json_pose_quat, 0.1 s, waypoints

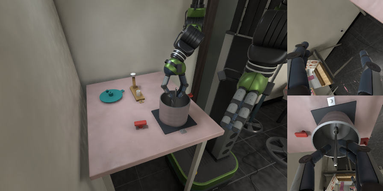R 365 100 131, 7 28 -96, -100 8 -5, 18, tips 0 -19 145, 12 17 146, -12 17 147. L 355 365 203, 59 31 -74, -64 -38 -67, 126, tips 0 75 145, 12 -74 147, -12 -74 147. Camera 648 542 486, -25 -78 -57, -94 33 -3
{"right": {"position": [0.365, 0.100, 0.131], "rotation": [0.120, -0.673, 0.726, 0.080], "gripper": 0.018, "thumb": [0.000, -0.019, 0.145], "index": [0.012, 0.017, 0.146], "middle": [-0.012, 0.017, 0.147]}, "left": {"position": [0.355, 0.365, 0.203], "rotation": [0.302, -0.809, 0.467, -0.190], "gripper": 0.126, "thumb": [0.000, 0.075, 0.145], "index": [0.012, -0.074, 0.147], "middle": [-0.012, -0.074, 0.147]}}

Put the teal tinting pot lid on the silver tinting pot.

{"right": {"position": [0.367, 0.098, 0.187], "rotation": [0.119, -0.673, 0.726, 0.077], "gripper": 0.029, "thumb": [0.000, -0.024, 0.146], "index": [0.012, 0.023, 0.147], "middle": [-0.012, 0.023, 0.147]}, "left": {"position": [0.356, 0.365, 0.203], "rotation": [0.301, -0.809, 0.468, -0.189]}}
